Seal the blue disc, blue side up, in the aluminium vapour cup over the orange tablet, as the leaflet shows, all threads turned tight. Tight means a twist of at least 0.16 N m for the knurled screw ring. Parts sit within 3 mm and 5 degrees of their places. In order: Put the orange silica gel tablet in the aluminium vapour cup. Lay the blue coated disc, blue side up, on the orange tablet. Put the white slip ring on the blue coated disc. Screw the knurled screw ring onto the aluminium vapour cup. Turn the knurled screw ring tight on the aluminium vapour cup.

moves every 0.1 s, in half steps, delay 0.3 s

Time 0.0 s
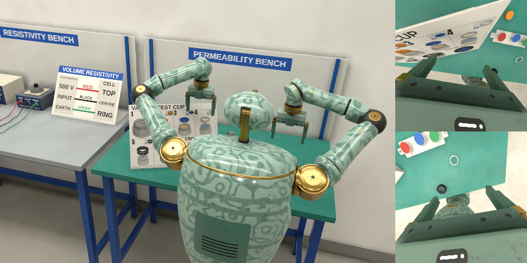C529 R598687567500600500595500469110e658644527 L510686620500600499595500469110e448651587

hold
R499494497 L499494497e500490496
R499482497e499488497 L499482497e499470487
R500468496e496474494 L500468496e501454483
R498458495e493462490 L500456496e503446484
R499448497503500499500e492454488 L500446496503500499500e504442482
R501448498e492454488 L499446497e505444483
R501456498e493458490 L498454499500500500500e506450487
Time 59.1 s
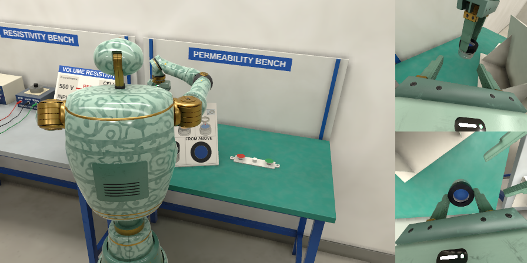C529 R453700674500600500400500509056e509650627 L438702671590531529531500405080e346687595

hold
hold
L515504500
L533510504
R501498498 L549514508
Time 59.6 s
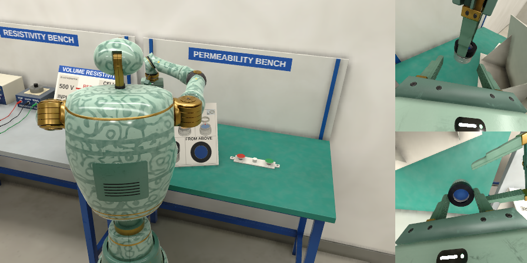C529 R447698674500600501400500495056e503649627 L438702671590531529531500405080e346687595

L554516511
L548514510
L534512508
L518506504
hold
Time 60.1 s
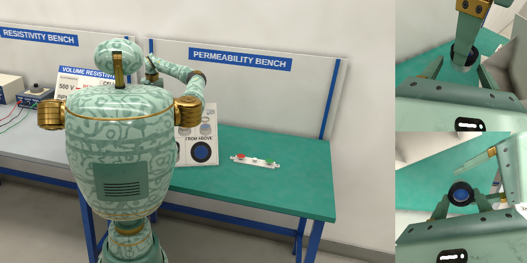C529 R447698674500600501400500495056e503649627 L450705673591531529530500405080e357688599

hold
hold
hold
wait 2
L499498497
hold
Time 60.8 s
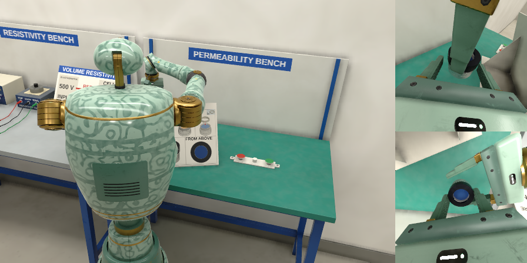C529 R447698674500600500400500495056e503649627 L453706674590531529531500405080e359688599

hold
hold
L500498500500500500462
hold
hold
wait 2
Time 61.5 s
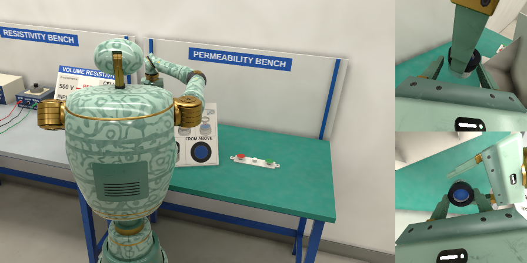C529 R447698674500600500400500495056e503649627 L453706674590531529531500405062e359688599

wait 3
R501498498500540500500
R501498498500582500500
R498498499500596500500
R498498499500596500500
R499498497500596500500
R501498498502596501500
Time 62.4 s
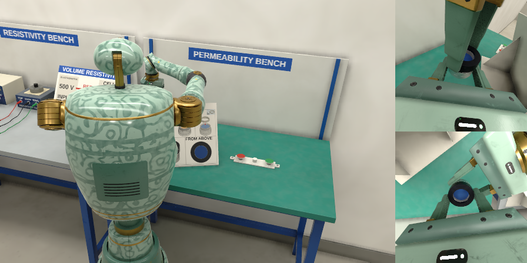C529 R447698674500600500403500525056e503650627 L453706674590531529530500405053e359688599

R501498498502596501500
R501498498499598502500
R498498499499596502500e501502498
R498496499500592500500
R501496498500576500500e500498500
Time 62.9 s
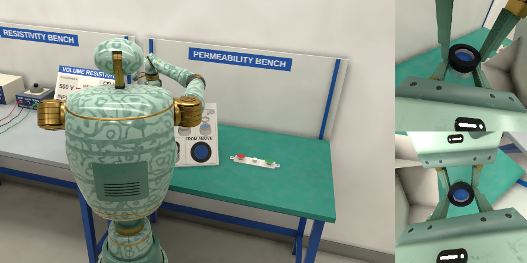C529 R447698674500600500463500593056e503654627 L453706674590531529531500405053e359688599

R501498498500560500500e503494499
R500498500500548500500
R498496499500542500500
R499498497500536500500
R501498498499528502500
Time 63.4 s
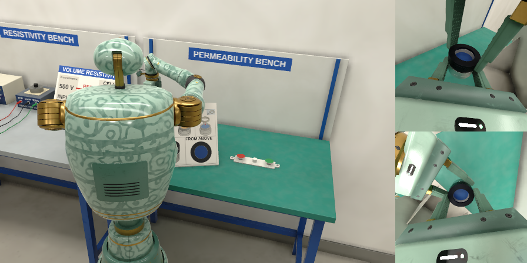C529 R447698674500600500538500592056e503654627 L453706674591532529530500405053e359688599

R500496500499516502500
hold
R500498500
hold
L500500500500496500527
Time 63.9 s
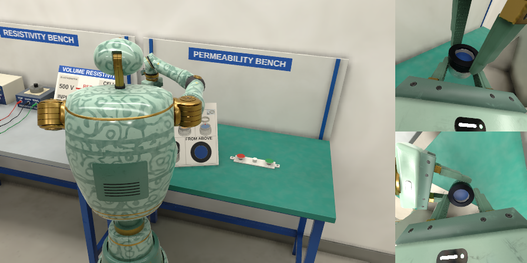C529 R447698673500600500561500579057e502655627 L453706673591532527529500404053e359688600

hold
hold
hold
hold
hold
L488494497
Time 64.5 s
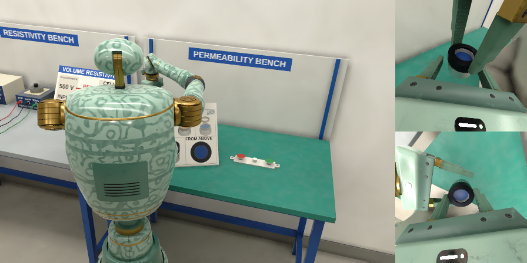C529 R447698674500600500563500577057e502655627 L453706674591532528530500405080e359688599

L473488492
L451482487e452492490
R503498499 L439480484e444490484
R516500498 L447482487e454492484
R535506500500502500500 L466486492
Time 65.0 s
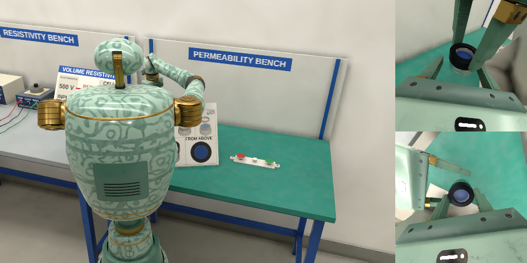C529 R447698674500600499563500578057e502655627 L448705673590532529530500405080e353687598

R566516503500504500500 L485492495
R592522503500504500500
R601524503500504500500
R606526503500504500500
R604524502500504500500
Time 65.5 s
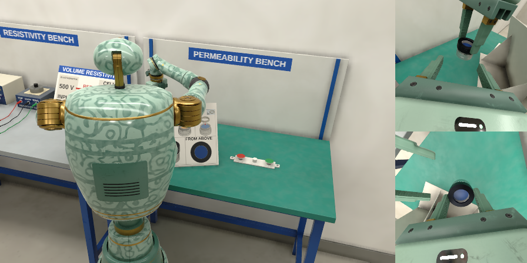C529 R456700674500600500564500577057e509656626 L438701671590532529531500405080e346686595

R604526502498506499500
R605526500
R606526498500504500500
R606524498
R605524496501498498500
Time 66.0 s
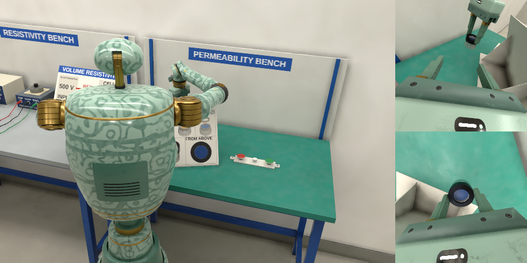C529 R485708676500600500567500574057e530661619 L438701671590532529530499405080e346686595

R605524496501496498500
R605524494500496500500
R606524492500496500500
R606526492501496498500
R604524493500496500500
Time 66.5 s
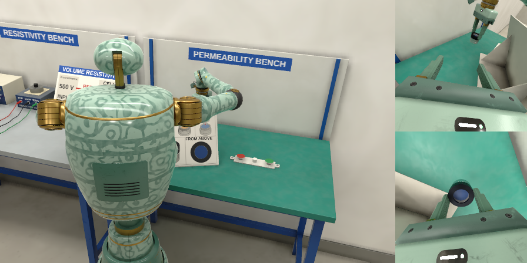C529 R514716675500600500567500574057e545663610 L438701671590532529530499405080e346686595

R600528491500496500500
R586546492501496498500
R566562494
R536558498
R510544498
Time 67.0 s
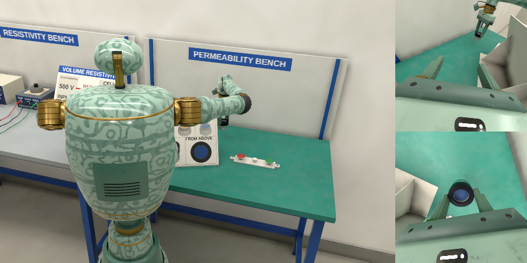C529 R543724674499600500564501577057e553664602 L438701671590532529530500405080e346686595

R498528499
R498516499
R498508499
R498504499
hold
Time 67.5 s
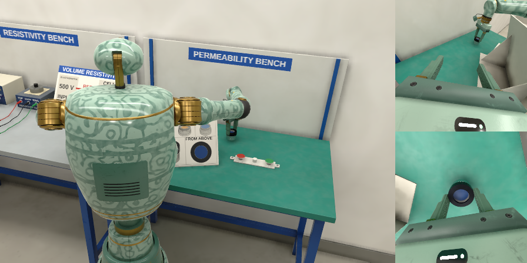C529 R552738673500600500564500577057e551670602 L438701671590532529530500405080e346686595

hold
R499498497500500500525
hold
hold
hold
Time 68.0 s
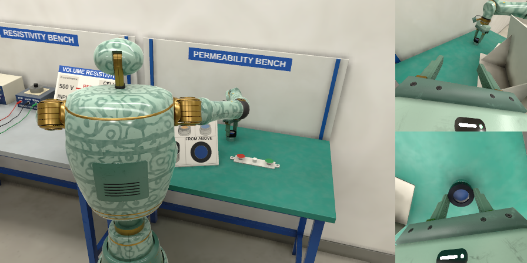C529 R552740673500600500564500577057e551670602 L438701671590532529530500405080e346686595

R500498500
R500484500
R501466498
R501442498
R500426500
R498436499
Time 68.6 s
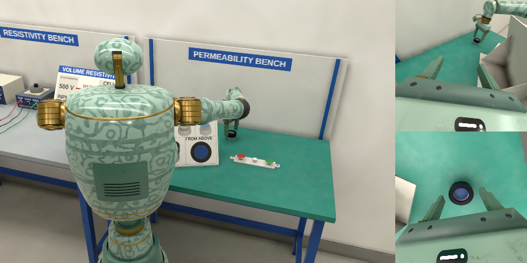C529 R552737673500600500564500577082e551669602 L438701671590532529530499405080e346686595

R498458499
R501478498
hold
hold
hold
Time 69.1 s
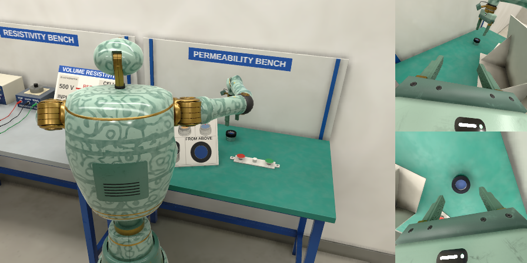C529 R552722673500600500564500577082e555662600 L438701671590532529530499405080e346686595

hold
hold
hold
hold
hold
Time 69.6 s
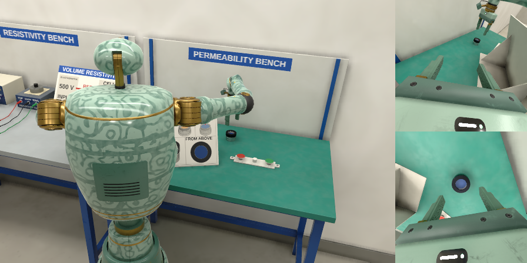C529 R552722673500600500564500577082e555662600 L438701670590532529530500405080e346686595

hold
hold
hold
hold
hold
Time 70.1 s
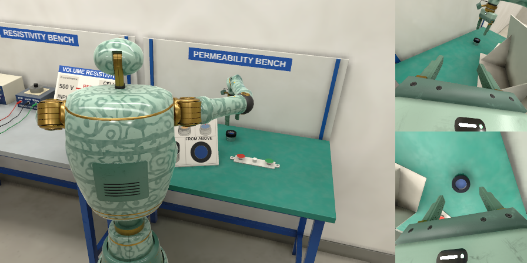C529 R552722673500600500564500577082e555662600 L438701671590532529530500405080e346686595

done
